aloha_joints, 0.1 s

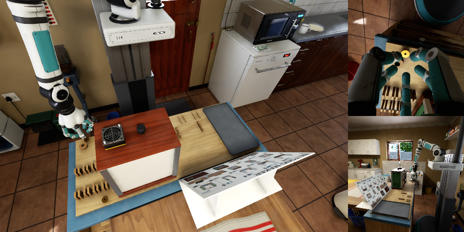R joints 47 55 111 1 14 -97, 366 -323 87, 0 0 -100, 66 76 0, 36, tips 0 -26 146, 25 -8 146, 15 21 147, -15 21 146, -25 -8 146. Torso joints 987. Base. Camera 940 -98 757, -60 25 -76, 35 94 4
[0.816, 0.968, 1.936, 0.021, 0.240, -1.692, 0.23, 0.000, -0.026, 0.146, 0.025, -0.008, 0.146, 0.015, 0.021, 0.147, -0.015, 0.021, 0.146, -0.025, -0.008, 0.146, 0.987, 0.000, 0.000, 0.000]

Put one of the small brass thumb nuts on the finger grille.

[0.816, 1.067, 1.879, 0.027, 0.194, -1.699, 0.23, 0.000, -0.026, 0.146, 0.025, -0.008, 0.146, 0.016, 0.021, 0.146, -0.016, 0.021, 0.145, -0.025, -0.008, 0.146, 0.987, 0.000, 0.000, 0.000]
